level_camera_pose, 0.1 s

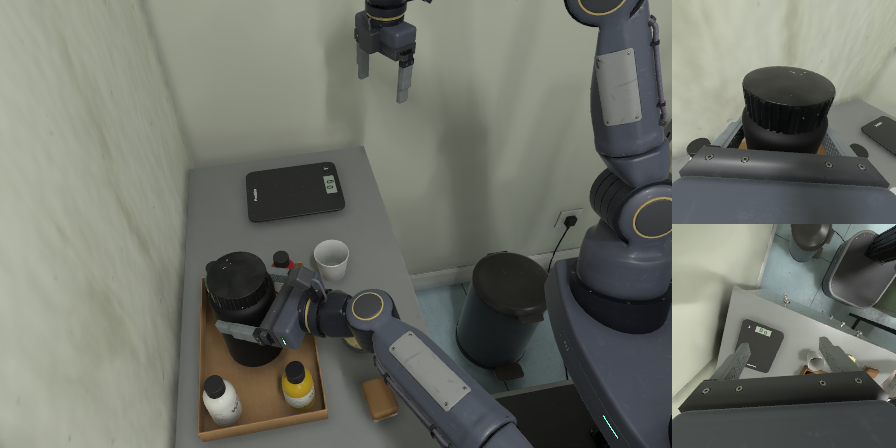R 73 477 802, 0 100 -1, 61 0 -80, 100. L -165 620 419, -90 26 35, 36 0 93, 95. Camera 771, -2 73 68, 100 3 0
R518619450500600499561500420100 L459655355410526535536500593095

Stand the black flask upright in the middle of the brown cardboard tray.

L459656355410526535536499593085
